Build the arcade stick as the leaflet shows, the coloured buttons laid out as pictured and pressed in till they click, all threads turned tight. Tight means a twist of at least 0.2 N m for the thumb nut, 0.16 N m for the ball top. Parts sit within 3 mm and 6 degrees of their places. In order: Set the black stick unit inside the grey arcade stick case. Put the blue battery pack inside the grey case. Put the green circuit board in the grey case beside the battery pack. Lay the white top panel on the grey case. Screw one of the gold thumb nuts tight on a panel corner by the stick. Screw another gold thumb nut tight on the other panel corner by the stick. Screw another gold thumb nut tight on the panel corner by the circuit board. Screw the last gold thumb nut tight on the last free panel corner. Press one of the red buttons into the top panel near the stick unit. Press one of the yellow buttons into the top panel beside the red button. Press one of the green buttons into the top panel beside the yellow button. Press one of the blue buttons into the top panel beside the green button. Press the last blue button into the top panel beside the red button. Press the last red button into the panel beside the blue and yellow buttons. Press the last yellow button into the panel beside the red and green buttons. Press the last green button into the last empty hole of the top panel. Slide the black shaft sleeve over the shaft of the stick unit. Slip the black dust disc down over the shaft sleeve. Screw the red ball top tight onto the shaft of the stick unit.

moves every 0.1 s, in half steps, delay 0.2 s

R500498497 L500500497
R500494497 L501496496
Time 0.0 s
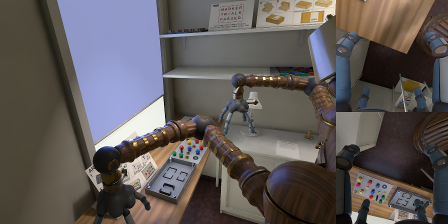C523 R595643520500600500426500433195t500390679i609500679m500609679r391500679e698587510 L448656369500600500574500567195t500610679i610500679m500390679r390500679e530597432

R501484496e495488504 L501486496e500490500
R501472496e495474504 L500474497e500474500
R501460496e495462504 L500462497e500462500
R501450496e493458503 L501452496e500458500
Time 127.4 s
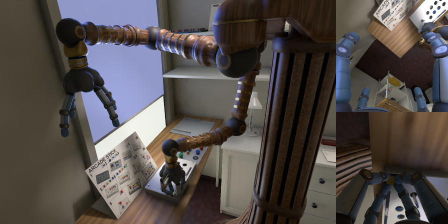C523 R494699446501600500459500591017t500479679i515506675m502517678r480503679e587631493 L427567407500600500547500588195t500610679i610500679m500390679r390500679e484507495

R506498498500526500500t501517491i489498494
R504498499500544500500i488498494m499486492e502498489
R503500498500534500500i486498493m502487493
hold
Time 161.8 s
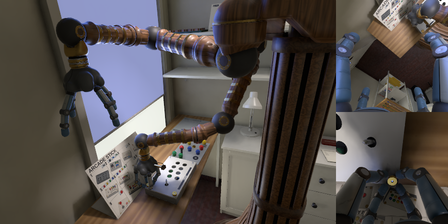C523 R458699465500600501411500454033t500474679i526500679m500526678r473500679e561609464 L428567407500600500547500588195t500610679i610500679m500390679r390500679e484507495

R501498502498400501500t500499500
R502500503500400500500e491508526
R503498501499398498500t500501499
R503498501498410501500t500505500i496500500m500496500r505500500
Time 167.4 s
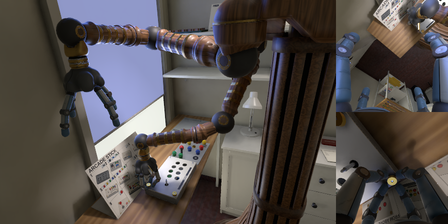C523 R458699465501600501402500522033t500473679i526500679m500526679r473500679e560608462 L428567407500600500547500588195t500610679i610500679m500390679r390500679e484507495

R504498502500396500500
R503500501498398501500
R504500502498400501500e494510523
R503498501499400498500
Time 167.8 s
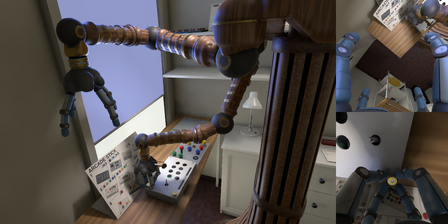C523 R458699465500600501416500445033t500473679i526500679m500526679r473500679e561612468 L428567408500600500547500588195t500610679i610500679m500390679r390500679e484507495

R501498502500400500500
R503498501500402500500
R503498501498402501500t500501500i499500500m500499500e492506520
R504500502498420501500t500504500i495500500m500496500r504500500
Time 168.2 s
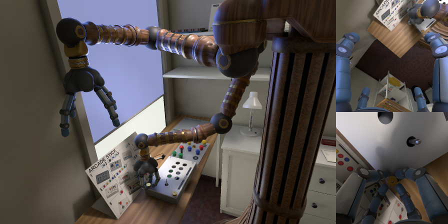C523 R458699465500600500478500402033t500473679i526500679m500526679r473500679e561615473 L428567407500600500547500588195t500610679i610500679m500390679r390500679e484507495

R503500501500446500500
R503500501500470500500t500504500i495500500m500495500r505500500
Rt500504500i495500500m500495500r505500500
Rt500504500i495500500m500495500r505500500
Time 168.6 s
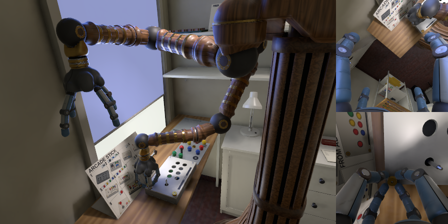C523 R458699465500600500537500407027t500477679i523500679m500524679r475500679e561616477 L428567408500600500547500588195t500610679i610500679m500390679r390500679e484507495

Rt500504500i499500500m500501500r505500500
Rt500501499i496500498m500497498r503500498
R503502501500518500500t500506496i489500494m500489494r509500494
R504500502500540500500t500511494i481500490m500481490r516500490
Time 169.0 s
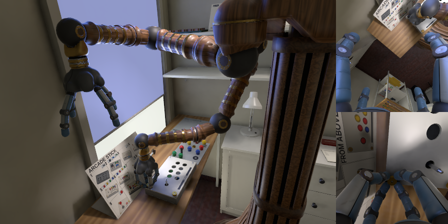C523 R458699465500600500541500409021t500480679i520500680m500521680r479500680e561616478 L428567407500600500547500588195t500610679i610500679m500390679r390500679e484507495

R503500501500564500500t500514492i477501487m500477487r521500488
R503498501501584502500i479500487r521500488e496488476
R501498502501596502500
R501498502500598500500
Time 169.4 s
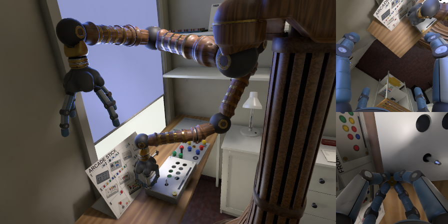C523 R458700465501600500515500401018t500482678i518500678m500519678r481500678e561616476 L428567407500600500547500588195t500610679i610500679m500390679r390500679e484507495

R501498502500596500500e493482476
R501498502501596502500
R501498502501596502500
R501498502500596500500e490480475
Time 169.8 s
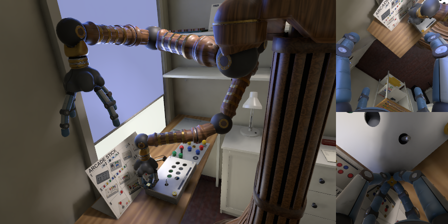C523 R458700465500600500445500416018t500482678i518500678m500519678r481500678e561613471 L428567407500600500547500588195t500610679i610500679m500390679r390500679e484507495

R501498502500596500500
R502498503500596500500
R502498503503596501500i479502488r519500489e490478475
R501498502503596501500
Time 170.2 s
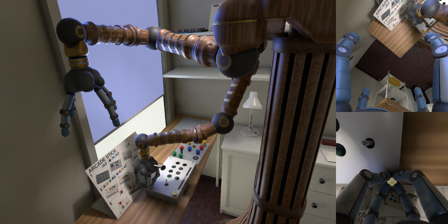C523 R458700465500600499403500475018t500481678i519499678m501519678r481500678e561610465 L428567407500600500547500588195t500610679i610500679m500390679r390500679e484507495

R501498502500596500500i478506487m495479488r519497489
R502498503500596500500i479510488m493480488r519494489e487474477
R502498503502584499500i479512488m491480489r519492489
R502498503503566501500
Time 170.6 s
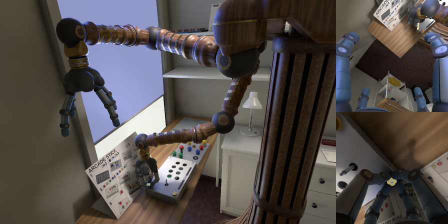C523 R458700465500600500411500545017t500481678i518493678m505518678r481504678e560607460 L428567407500600500547500588195t500610679i610500679m500390679r390500679e484507495

R502498503501542502500i480513488m490481489r518490489
hold
Ri480513488m488482489r518488489
hold
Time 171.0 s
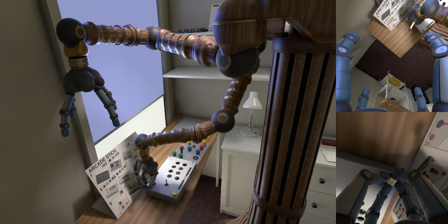C523 R458700465500600500444500583017t500481678i518495678m505518678r482504677e559603457 L428567407500600500547500588195t500610679i610500679m500390679r390500679e484507495

R504498502500502500500
R504498502500522500500
R504498502500550500500t501514492r519490489
R504498502500568500500
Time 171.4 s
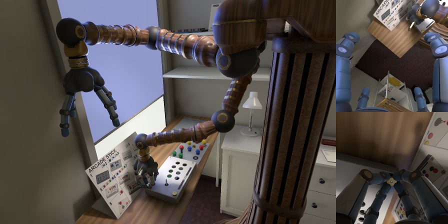C523 R458700465500600500445500583017t500481678i518499678m502518678r481502678e559603457 L428567407500600500547500588195t500610679i610500679m500390679r390500679e484507495

R504498502502572499500e484476484
R504498502502552499500
Rt501515492i479512488m490481489r519489489
R504498502501506502500t501515492m488481489r520487488
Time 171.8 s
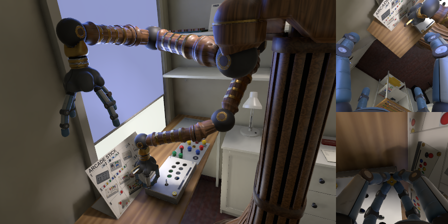C523 R458700465500600500486500599018t500481678i518498678m502518678r481501678e558600454 L428567407500600500547500588195t500610679i610500679m500390679r390500679e484507495

hold
Rt501514493i481508489m494482490r520492489
Rt500506497i492504496m497492496r509496496
Rt500499500i500498500m502500500r500502500
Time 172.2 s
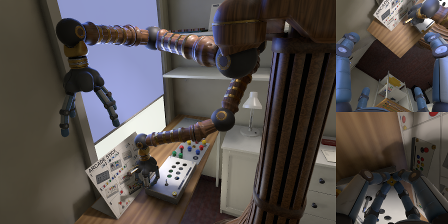C523 R458700465500600500495500600018t500481678i518499678m500518678r480500678e558599453 L428567407500600500547500588195t500610679i610500679m500390679r390500679e484507495

Ri501498500m501501500r499502500
Rt500499500i501499500m501502500r498501500
Rt500498499i502500499m500502499r498500499
Rt500496499i504500499m500504499r496500499
Rt500493500i508502500m499506500r494499500
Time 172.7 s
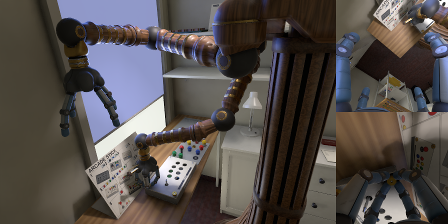C523 R458699465500600500496500600022t500478679i520497679m503520678r479502679e558599453 L428567407500600500547500588195t500610679i610500679m500390679r390500679e484507495

Rt500496500i509503500m498506501
Ri505502501r497498501
Ri502501501
R503484501t500500501r498499501
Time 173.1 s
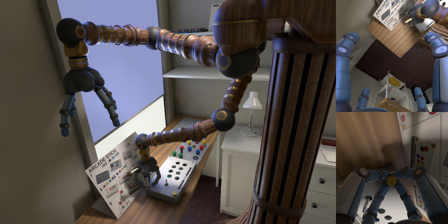C523 R458700465500600500496500600034t500472678i528499678m501526678r474501678e558599453 L428567408500600500547500588195t500610679i610500679m500390679r390500679e484507495

R503466501i499501500r499499501
R509460513500494500500
R521462534500484500500
R532476561500470500500i499500500
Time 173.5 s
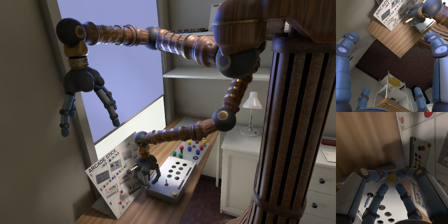C523 R458695465500600500495500600035t500472679i528500679m501527678r472500679e559599451 L428567407500600500547500588195t500610679i610500679m500390679r390500679e484507495

R542490583500460500500
R549498593499456498500e525540534
R550500594501454497500e523540538
R548502596502454499500e526542545
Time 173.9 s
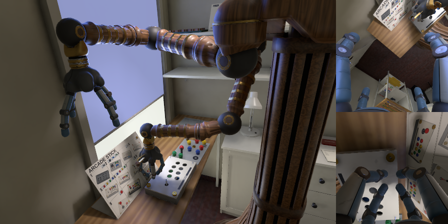C523 R465691479499600500471500596035t500472679i527500679m501527678r472500679e565605453 L428567407500600500547500588195t500610679i610500679m500390679r390500679e484507495

R548502596502454499500e526544552
R549500593499454498500e524544556
R549500593499454498500e524544561
R550500594500454500500e525542565
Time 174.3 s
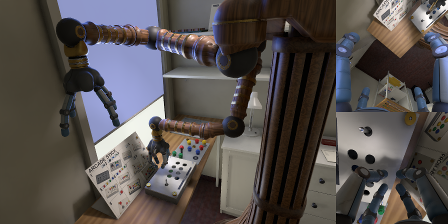C523 R475691500500600500439499580035t500472679i527500679m501527678r472500679e573614462 L428567407500600500547500588195t500610679i610500679m500390679r390500679e484507495

R550500594500454500500e526538567
R550500594499454498500
R549500593501456497500
R549500593502456499500
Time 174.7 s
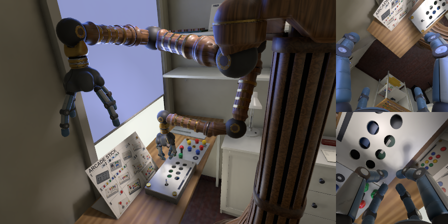C523 R486691520499600500415500553035t500472679i527500679m501527678r472500679e581624476 L428567408500600500547500588195t500610679i610500679m500390679r390500679e484507495

R549500593500454500500
R551500593499454498500e530522579
R551500593499454498500e528518577
R550500592498454501500e531514578
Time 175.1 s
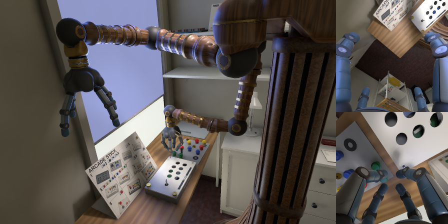C523 R496691540500600501402500521035t500472679i527500679m501527678r472500679e590632494 L428567408500600500547500588195t500610679i610500679m500390679r390500679e483507495

R550500592498456501500e532512580
R550500587500458500500e532506575
R549500583500458500500e524502556
R546500578500460500500e504500519
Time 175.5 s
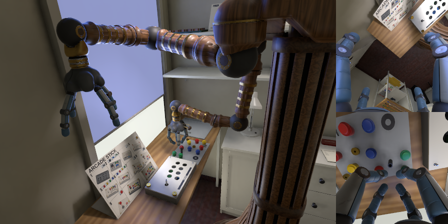C523 R506691561500600500401500486035t500472679i527500679m501527678r472500679e598635513 L428567408500600500547500588195t500610679i610500679m500390679r390500679e483507495

R547500577500462500500e483500490
R548498581500458500500e463496467
R545498581500458500500e444492461
R543502577503460501500e436490466
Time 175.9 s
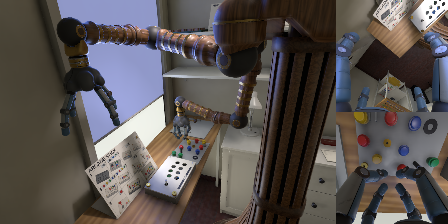C523 R515691579500600499410500456035t500472679i527500679m501527678r472500679e601636520 L428566408500600500547500588195t500610679i610500679m500390679r390500679e483507495

R537520569504464499500e452492487
R531540556503470498500
R522546536502482499500
R509542513503494501500
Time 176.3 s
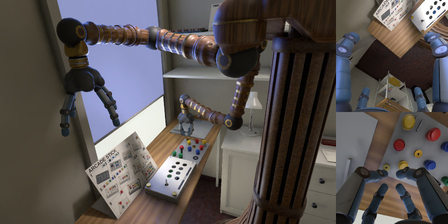C523 R524694595500600499427499432035t500472679i527500679m501527678r472500679e591634515 L428567408500600500547500588195t500610679i610500679m500390679r390500679e483507495

R502526499
hold
hold
R501498497
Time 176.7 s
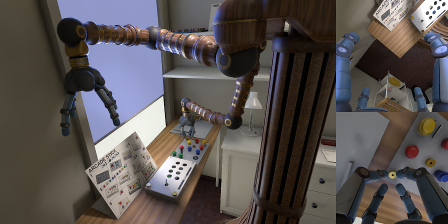C523 R526702599500600500430500428035t500472679i527500679m501527678r472500679e591634517 L428566408500600500547500588195t500610679i610500679m500390679r390500679e483507495

hold
R502510496
R501522494
R502526496
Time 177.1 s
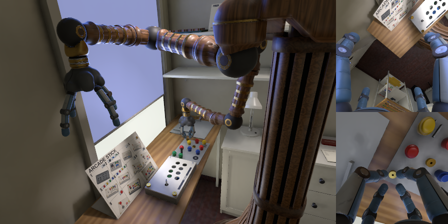C523 R525702598500600500430500428035t500472679i527500679m501527678r472500679e591634517 L428567408500600500547500588195t500610679i610500679m500390679r390500679e483507495

R502524496
R502524496e489498495
R503520498e487498495
R503512498e489498495
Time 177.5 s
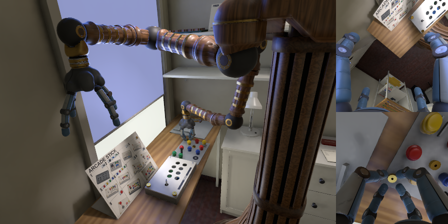C523 R525708598500600500430500428035t500472679i527500679m501527678r472500679e592634517 L428566408500600500547500588195t500610679i610500679m500390679r390500679e483507495

hold
hold
Rt500503500i498500500m499499501r503500500
Rt500506500i495500500m499496501r505500500
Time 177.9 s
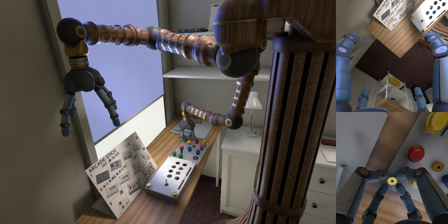C523 R525710598500600500430500428035t500472679i527500679m501527678r473500679e592634517 L428566408500600500547500588195t500610679i610500679m500390679r390500679e483507495

Rm500495500r505500500
Rt500506500i495500500m500494500r506500500
Rt500501499i495500500m500494500r506500500
Ri495500500m500495500r505500500
